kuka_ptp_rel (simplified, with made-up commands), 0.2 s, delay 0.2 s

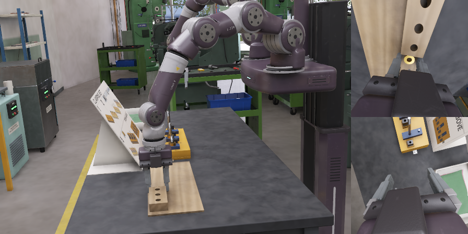R joints 37 27 40 77 31 55 -149, 411 -337 203, 7 48 -87, 100 -3 6, 94. L joints 23 65 26 59 1 31 69, 493 371 20, 0 -1 -100, 100 5 0, 42. Torso joints 823. Base. Camera 445 1486 506, -2 -97 -24, -100 3 -6

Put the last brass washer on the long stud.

L: PTP_REL {A1 -0.12, A2 -0.03, A3 0.02, A4 0.03, A5 -0.04, A6 0.00, A7 0.14}
L: GRIP(26.5)
